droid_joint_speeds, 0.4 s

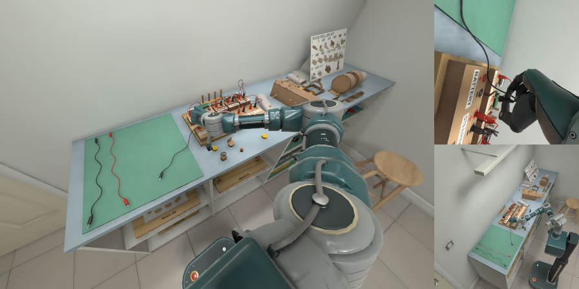R joints 63 67 -84 111 5 -53 19, 606 -319 911, 53 -66 -54, 78 63 -1, 1, tips 18 35 107, 19 56 108, 7 45 65, -10 42 58, -21 41 53. Torso joints 682. Base. Head -36 52. Camera 115 -48 1396, 50 -36 -79, -58 -81 0

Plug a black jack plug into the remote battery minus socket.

[-0.03, -0.01, 0.00, -0.04, -0.04, 0.03, 0.03, 1.00, 0.000, 0.000, 0.000, 0.000, 0.000, 0.000, 0.000, 0.000, 0.000, 0.000, 0.000, 0.000, 0.000, 0.000, 0.000, 0.000, 0.000, 0.000, 0.000, 0.00, 0.00]
